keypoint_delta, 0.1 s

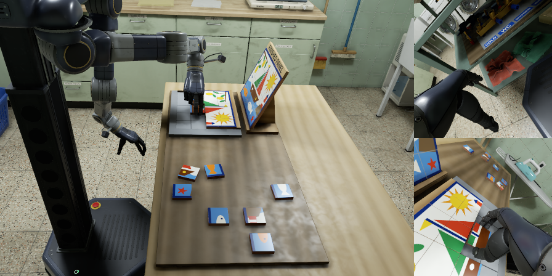R -2 674 1126, 0 100 0, 3 0 -100, 51, tips 14 13 124, 24 78 125, 6 79 125, -10 43 56, -22 42 51. L -318 1036 1279, 0 100 0, -100 0 -5, 96, tips 15 12 123, 21 -106 124, 4 -106 125, -13 -107 122, -28 -104 102. Base. Camera 1541, 3 59 81, 100 -5 0

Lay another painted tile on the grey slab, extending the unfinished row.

R502504500500499496500499505t500499500i500501500m500501500r500500500l501499500 L500500500500500499500500499 B500500500
